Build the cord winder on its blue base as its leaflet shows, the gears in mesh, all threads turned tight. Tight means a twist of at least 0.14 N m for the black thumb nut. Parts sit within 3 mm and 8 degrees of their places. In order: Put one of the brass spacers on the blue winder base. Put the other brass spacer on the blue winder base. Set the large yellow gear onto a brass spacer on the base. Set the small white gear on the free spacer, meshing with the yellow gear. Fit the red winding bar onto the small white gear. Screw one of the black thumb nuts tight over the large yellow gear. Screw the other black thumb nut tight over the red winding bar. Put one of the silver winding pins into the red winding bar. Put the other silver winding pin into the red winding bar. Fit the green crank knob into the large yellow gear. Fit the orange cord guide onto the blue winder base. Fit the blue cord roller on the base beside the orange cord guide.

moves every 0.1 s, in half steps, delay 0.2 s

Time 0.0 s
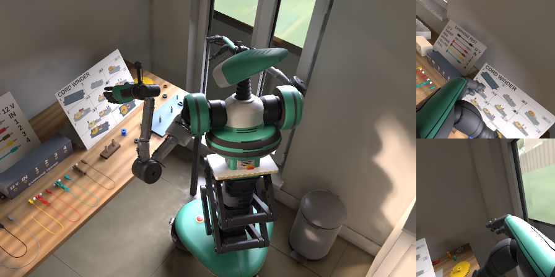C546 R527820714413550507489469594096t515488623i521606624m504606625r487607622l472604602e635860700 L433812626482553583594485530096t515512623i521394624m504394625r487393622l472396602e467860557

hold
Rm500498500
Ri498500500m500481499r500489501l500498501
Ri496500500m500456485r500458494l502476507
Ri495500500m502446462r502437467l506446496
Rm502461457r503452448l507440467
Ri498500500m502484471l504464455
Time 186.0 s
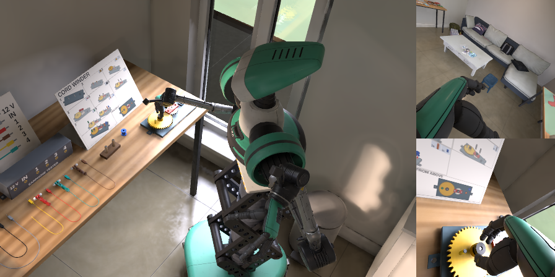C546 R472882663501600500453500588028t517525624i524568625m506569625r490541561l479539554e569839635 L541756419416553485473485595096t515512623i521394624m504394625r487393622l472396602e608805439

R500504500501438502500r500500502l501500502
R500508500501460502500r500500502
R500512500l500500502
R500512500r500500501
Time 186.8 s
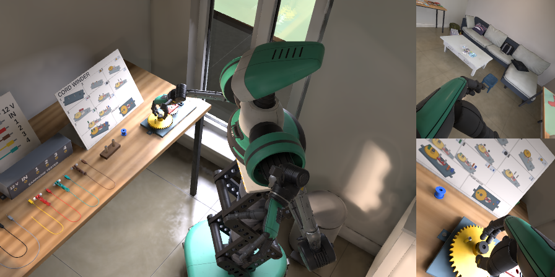C546 R472884663500600500419500559029t515525624i524569625m506569625r490541566l479539559e578832645 L541757419417553485473485595096t515512623i521394624m504394625r487393622l472396602e608805439

R498502501t500505500i500496500m500496500
R498504501
R500504500500502500500t500505500i500496500m500496500
R500502500500504500500t500502500i500496500m500496500
R500500500500504500500t500499500i500496500m500501500
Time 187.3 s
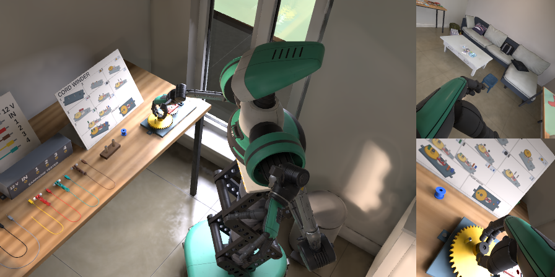C546 R472885663500600500419500559021t515529625i524565625m506565625r490541566l479539559e578832644 L541757419417553485473485595096t515512623i521394624m504394625r487393622l472396602e608805439

R500500500500504500500t500506498i499499499m500498499e499500503
R502500499500506500500t502518495i498494498m500493497r500500498l500501498
R500500500500508500500t502522493i498492497m500490496r500500497l501500497
R500500500500512500500r500500497l501501497
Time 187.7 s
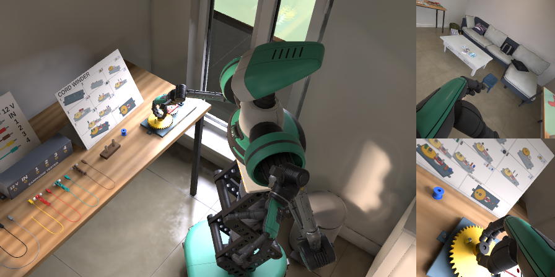C546 R472885663500600500422500562018t515531624i523564625m506564625r490541564l478539558e578832644 L541757419417553485473485595096t515512623i521394624m504394625r487393622l472396602e608805439

R499500503500516500500i499490497r500500497l501501498
R499500503500526500500t504520493m499490496r500500497l500500498
R499500503500534500500t505523492i498489497m499489496r500500497l500500498
R501500502500536500500t506526490i498489496m499487495r500500497l500500498
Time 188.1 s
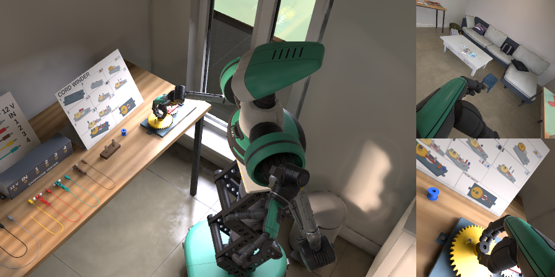C546 R472885663500600500429500570017t513531624i524563625m507564625r490541561l479540555e576835641 L541757418416553485473485595096t515512623i521394624m504394625r487393622l472396602e608805439

R501500502500536500500t507528489i498488496l500501498
R499500503499540498500t509528489m499486494r500501497l500501498
R499500503499544498500e463518472
R501500502500538500500t512528489l500501499
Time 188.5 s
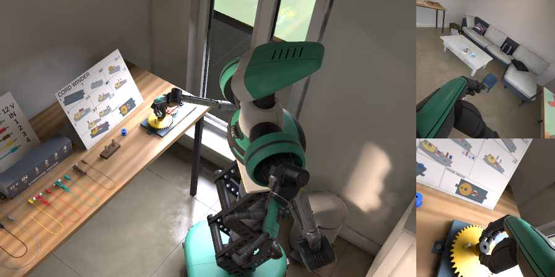C546 R471884663500600500452500588016t510531624i524561624m506564625r490541557l478541552e571840634 L541757418417553485473485595096t515512623i521394624m504394625r487393622l472396602e608805439

R501500504500528500500r499501499l500501499
R503500503499516498500
hold
hold
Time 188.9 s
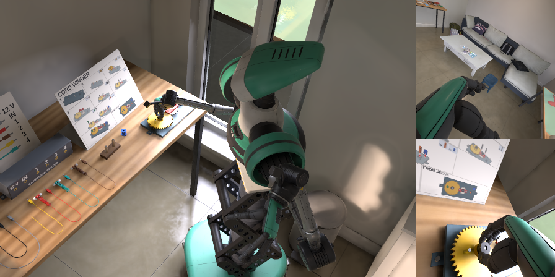C546 R471884663499600500467500594015t512532624i524559624m506565625r490542556l478542551e566842630 L541757418417553485473485595096t515512623i521394624m504394625r487393622l472396602e608805439

R505500503500510500500
R505500503500516500500t511528488i498492497m499484493r500501500
R505500503500522500500
R506500504499524498500
